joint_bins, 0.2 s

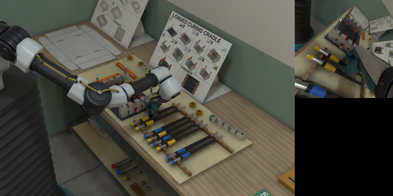R joints 12 57 69 93 -85 -85, 378 -526 30, 0 0 -100, 42 91 0, 1, tips 15 35 124, 16 58 125, 6 44 68, -10 40 60, -21 40 54. Torso joints 348. Base. Camera -828 -1203 1138, 70 41 -59, 50 -87 0

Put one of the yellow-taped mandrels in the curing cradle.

128 128 129 128 128 128 0 128 128 128 128 128 128 128 128 127 128 129 127 128 129 127 128 128 128 128
